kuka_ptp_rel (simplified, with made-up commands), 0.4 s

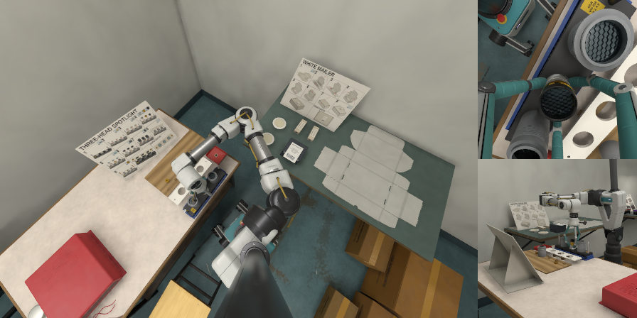R joints 96 30 -93 119 -93 88 -101, 384 -15 61, 1 0 -100, 98 17 1, 35, tips 0 -24 198, 20 13 198, -21 12 197. Torso joints 251. Base. Camera 128 -45 988, 26 -25 -93, -70 -71 0

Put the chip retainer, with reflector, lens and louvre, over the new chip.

PTP_REL {A1 0.05, A2 -0.03, A3 0.16, A4 -0.21, A5 0.13, A6 0.10, A7 -0.12}
GRIP(20.2)
